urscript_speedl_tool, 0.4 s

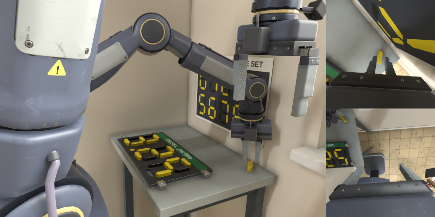R 170 82 382, 0 100 0, 44 0 -90, 110. L 273 326 665, 12 99 5, 92 -9 -38, 23. Base. Camera 360, 0 25 97, 100 0 0

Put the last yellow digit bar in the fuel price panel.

speedl(in_tool([0.000, 0.000, 0.000, 0.00, 0.00, 0.00]), a=5) # right
rq_move(0) # right
speedl(in_tool([0.001, -0.003, 0.001, 0.00, 0.00, 0.00]), a=5) # left
rq_move(202) # left
set_base([0.000, 0.000, 0.000])
